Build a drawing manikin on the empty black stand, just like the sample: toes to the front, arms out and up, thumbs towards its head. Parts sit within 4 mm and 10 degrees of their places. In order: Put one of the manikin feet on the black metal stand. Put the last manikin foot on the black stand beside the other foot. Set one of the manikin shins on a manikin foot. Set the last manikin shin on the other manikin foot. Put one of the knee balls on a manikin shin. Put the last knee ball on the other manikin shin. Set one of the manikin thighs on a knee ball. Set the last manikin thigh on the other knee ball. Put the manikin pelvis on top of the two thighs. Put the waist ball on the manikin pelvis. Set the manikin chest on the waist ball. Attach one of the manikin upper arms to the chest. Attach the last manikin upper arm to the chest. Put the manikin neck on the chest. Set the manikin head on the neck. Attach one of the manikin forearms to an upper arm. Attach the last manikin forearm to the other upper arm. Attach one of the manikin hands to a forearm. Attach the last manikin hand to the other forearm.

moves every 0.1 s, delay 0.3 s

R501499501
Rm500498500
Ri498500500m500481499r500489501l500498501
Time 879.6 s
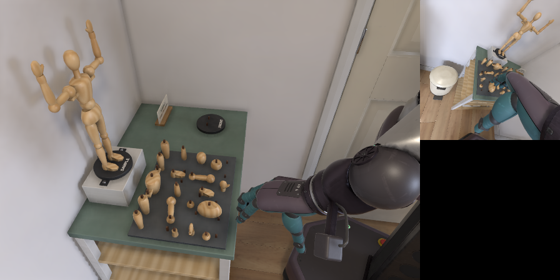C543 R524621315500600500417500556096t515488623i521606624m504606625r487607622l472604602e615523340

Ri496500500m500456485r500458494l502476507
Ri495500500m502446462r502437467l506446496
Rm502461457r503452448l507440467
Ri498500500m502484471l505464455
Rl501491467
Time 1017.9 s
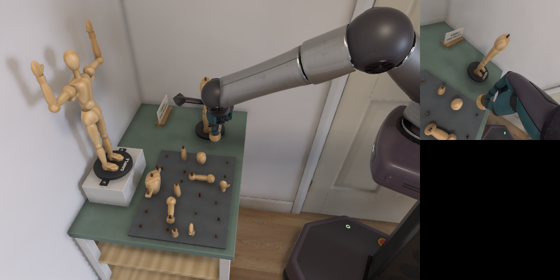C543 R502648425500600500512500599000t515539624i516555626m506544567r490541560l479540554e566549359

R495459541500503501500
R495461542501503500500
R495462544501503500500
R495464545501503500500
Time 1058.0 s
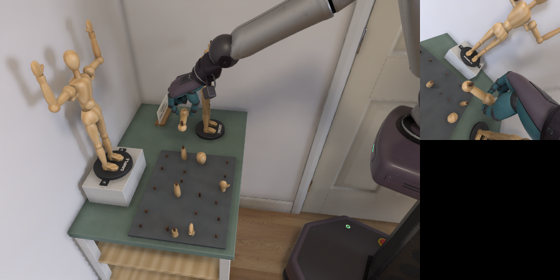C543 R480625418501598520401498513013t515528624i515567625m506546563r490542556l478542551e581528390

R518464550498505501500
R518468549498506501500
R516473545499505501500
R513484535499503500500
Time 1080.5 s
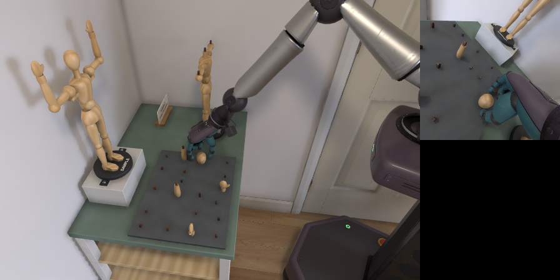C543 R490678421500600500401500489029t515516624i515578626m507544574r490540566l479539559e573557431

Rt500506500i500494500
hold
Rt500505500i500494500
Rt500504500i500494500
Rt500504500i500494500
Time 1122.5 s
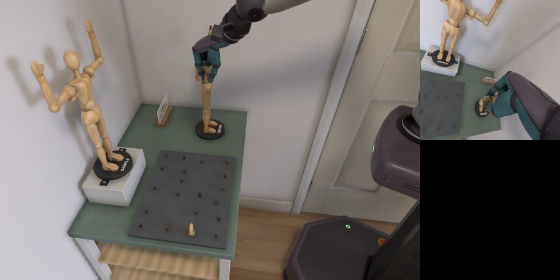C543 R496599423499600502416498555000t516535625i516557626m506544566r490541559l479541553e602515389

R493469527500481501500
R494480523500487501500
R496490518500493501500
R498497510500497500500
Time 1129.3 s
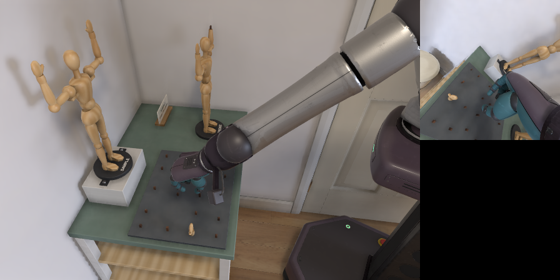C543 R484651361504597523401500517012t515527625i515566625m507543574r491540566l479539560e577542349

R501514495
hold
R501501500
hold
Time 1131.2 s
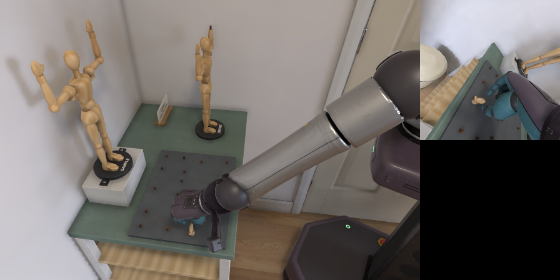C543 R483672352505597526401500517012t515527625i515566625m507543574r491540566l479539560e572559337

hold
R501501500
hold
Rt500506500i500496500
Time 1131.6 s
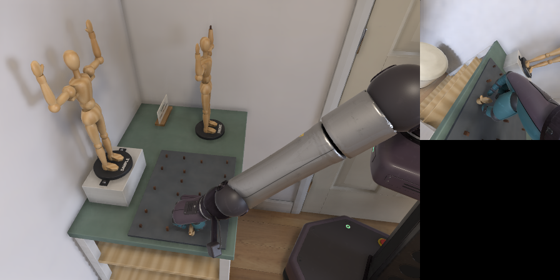C543 R483678352505597526401500517012t515527625i515566625m507543574r491540566l479539560e571563336

hold
Rt500505500i500495500
Rt500505500i501495500
Rt500505500i501495500
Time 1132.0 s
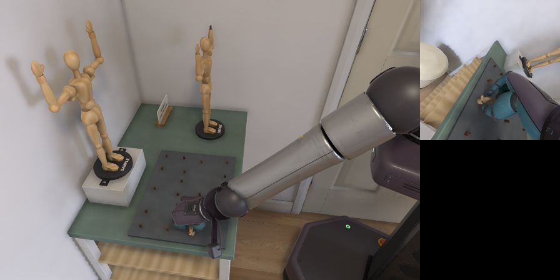C543 R483678352505597526401500517008t515530625i515564625m507543574r491540566l479539560e571564336

Rt500500499i501495500
Rt500499499i500495500
Rt500504499i500499499
Rt501510498i501496498m500500498r499501498l500500498
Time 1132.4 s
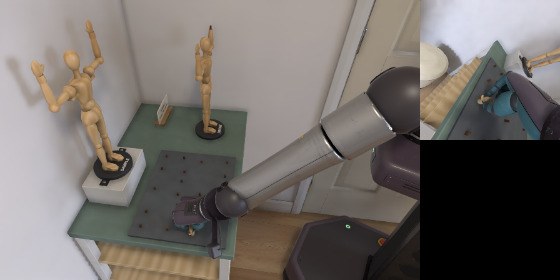C543 R483678352505597526401500517001t515535625i516558626m507544574r491540566l479539560e571564336

Rm500500497r500500497l500500497
Rt501507498m500500497r500500497
Ri500495498m500500497r500500497l501500497
R501497500m500500497r500500497
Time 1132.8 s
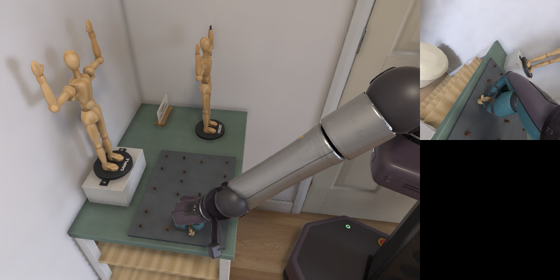C543 R483678352505597526401500517000t515535624i516557625m507544573r490540565l479539559e571564336

R501495500m500500497l500501498
R501491500
R501485500i501495499m500500498r500501499l500501499
R501480501e502484509
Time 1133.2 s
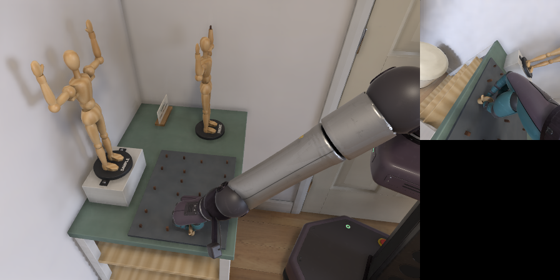C543 R483678352505597526401500517000t515536624i516557625m507544569r490540561l479539555e571564336

R501477501
R501477501m500500499r499501499
R502484500
R502491500
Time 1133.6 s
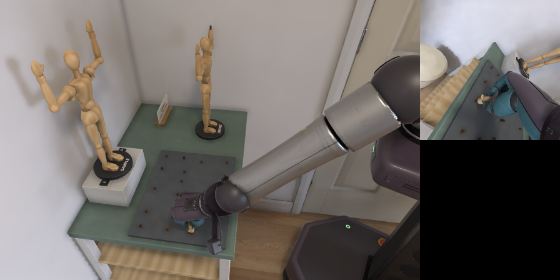C543 R483673352504597526401500517000t515536624i516557626m507544567r491541560l479540554e572560337

R501497500
hold
hold
R504490504
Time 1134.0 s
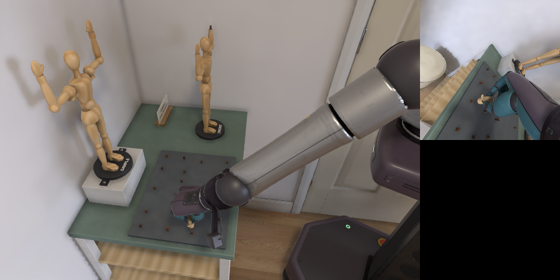C543 R483668352504597526401500517000t515536624i516557626m507544566r490541559l479540554e573555339

R508480509
R514469519
R519464527
R523461536
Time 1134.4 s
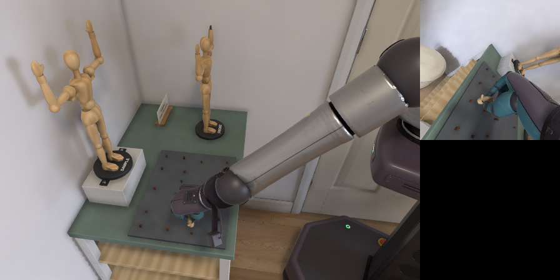C543 R484666353505597526401500517000t515536624i516557626m507544566r490541559l479540554e573554340

R525460540500500501500
R525460544
R524461546
R522462547500500500500
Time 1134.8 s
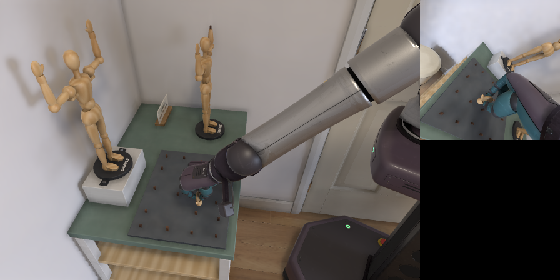C543 R490653363504597526401500517000t515536624i516557626m507544566r490541559l479540554e579543345

R521463548
R520464549500500501500
R519464550
R517464550
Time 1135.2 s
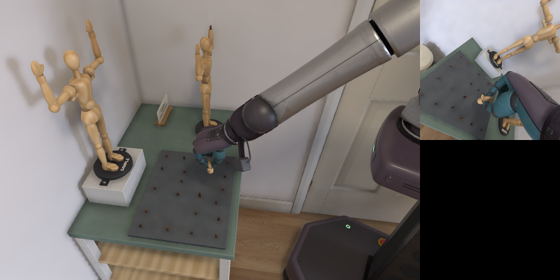C543 R498639380503597526401499516000t515536624i516557626m507544566r490541559l479540554e587529355

R515464551
R514465552
R513465552500500501500
R511465553
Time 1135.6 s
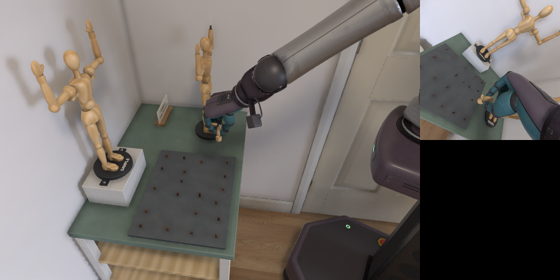C543 R504626398502597525401498516000t515536624i516557626m507544566r490541559l479540554e596519369

R510465553t500505499i501493498
R508466554
R507467554500500501500
R505467555
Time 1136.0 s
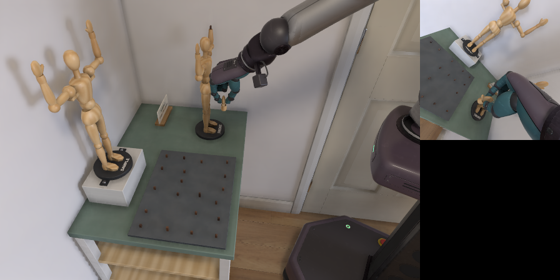C543 R508614417501597525401497516000t515536624i516557626m507544566r490541559l479540554e605513384

R504468556
R502468556500499501500
R500469556
R498470556
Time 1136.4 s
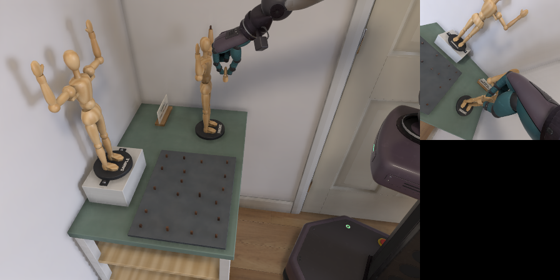C543 R510602437501597525401496517000t515535625i516556625m507544566r490541559l479540554e611512394

R497471556500500501500
R495473557
R493474558501500502500
R490475557
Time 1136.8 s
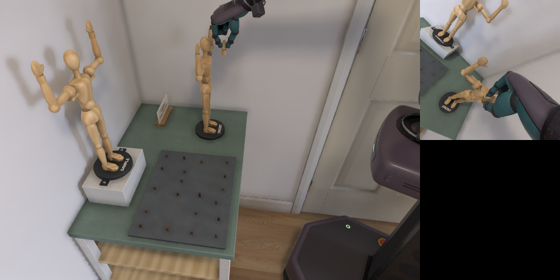C543 R509591457500597525401496516000t515535625i516556625m507544566r490541559l479540554e612513403

R489477557
R487482554500500501500
R487489549
R489498536
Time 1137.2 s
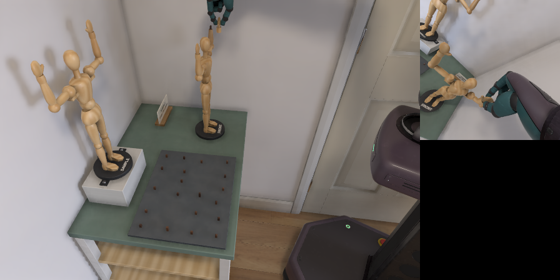C543 R506582478499597526401494516000t515535625i516556625m507544566r490541559l479540554e609518414

R493505523
R497506511
Rt502507498i501495498
hold
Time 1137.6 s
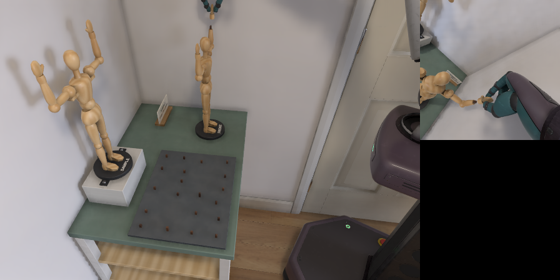C543 R501579494498597525401494516000t515535625i516556625m507544566r490541559l479540554e601527426

hold
hold
hold
hold
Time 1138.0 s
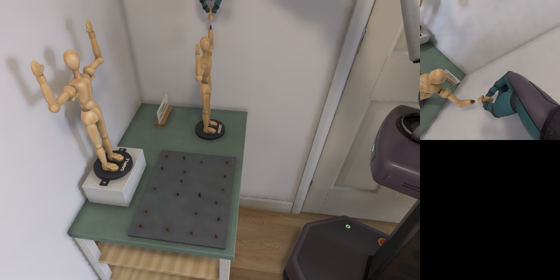C543 R500581496498597526401494516000t515536624i517557625m507544566r490541559l479540554e599529428

R501499499
R501499498
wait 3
R501504500500501499500
R501508501500503498500
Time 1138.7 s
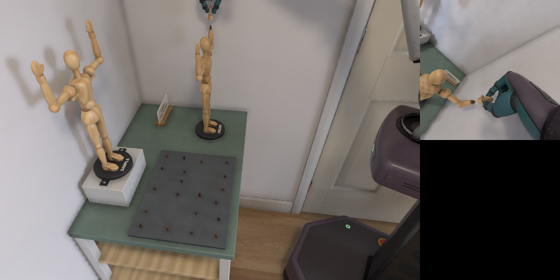C543 R500580496498597526401494516000t515536624i517557625m507544566r490541559l479540554e600529428

R501511500
R501510500
R501508499
R501506499
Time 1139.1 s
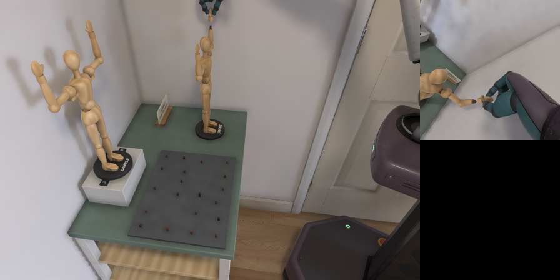C543 R500582496500597526402495518000t515536624i517557625m507544566r490541559l479540554e599529427

R501506499
R501505500
R501503500
hold
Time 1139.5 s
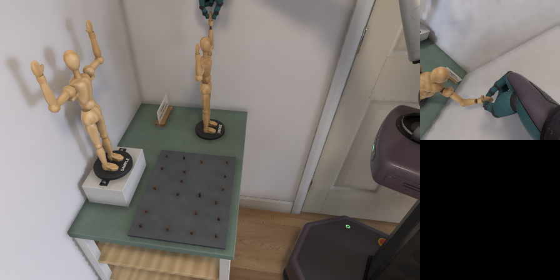C543 R500586496500597526402496518000t515536624i517557625m507544566r490541559l479540554e598529427

hold
hold
R501502499
R501504499
R501505499
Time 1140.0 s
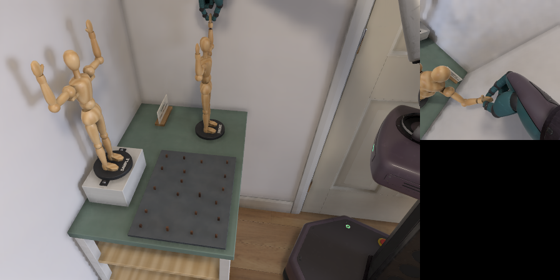C543 R500587496500597526402496518000t515536624i517557625m507544566r490541559l479540554e598530428

R501504500500501500500t500504499i500495499
Rt500501500i500498500
Rt500499500i500501500
Rt500497500i500503500
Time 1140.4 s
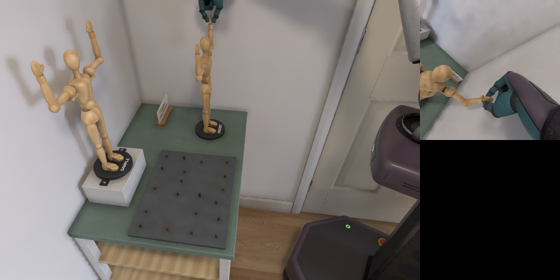C543 R500588496500597526402496518000t515536624i517557625m507544566r490541559l479540554e598530428

Rt501495500i500505500
Rt500493500i499507500m500499503r500500502l500500502
Rt500495500m500500505r500498503l500500503
Rm500500505r500498504
